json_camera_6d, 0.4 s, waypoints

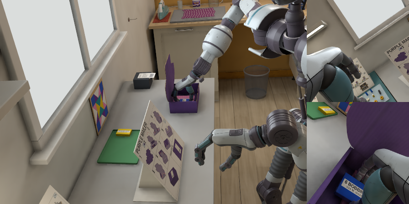R 182 -7 2210, 10 84 53, -99 1 16, 52, tips 21 19 154, 30 91 155, 6 91 155. L 191 191 1172, -30 78 54, 92 38 -3, 50, tips 21 -23 153, 30 -93 154, 6 -93 154. Base. Camera 1941, -11 -87 -48
{"right": {"position": [0.182, -0.007, 2.210], "rotation": [-0.132, 0.537, -0.833, -0.987, 0.010, 0.163], "gripper": 0.052, "thumb": [0.021, 0.019, 0.154], "index": [0.030, 0.091, 0.155], "middle": [0.006, 0.091, 0.155]}, "left": {"position": [0.191, 0.191, 1.172], "rotation": [0.234, -0.493, 0.838, 0.923, 0.383, -0.032], "gripper": 0.050, "thumb": [0.021, -0.023, 0.153], "index": [0.030, -0.093, 0.154], "middle": [0.006, -0.093, 0.154]}, "base": [0.000, 0.000, 0.000]}

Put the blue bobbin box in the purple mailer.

{"right": {"position": [0.182, -0.007, 2.211], "rotation": [-0.131, 0.537, -0.833, -0.987, 0.011, 0.163], "gripper": 0.057, "thumb": [0.021, 0.015, 0.154], "index": [0.030, 0.095, 0.155], "middle": [0.006, 0.095, 0.155]}, "left": {"position": [0.191, 0.191, 1.172], "rotation": [0.234, -0.493, 0.838, 0.923, 0.383, -0.032], "gripper": 0.050, "thumb": [0.021, -0.023, 0.154], "index": [0.030, -0.093, 0.154], "middle": [0.006, -0.093, 0.154]}, "base": [0.000, 0.000, 0.000]}
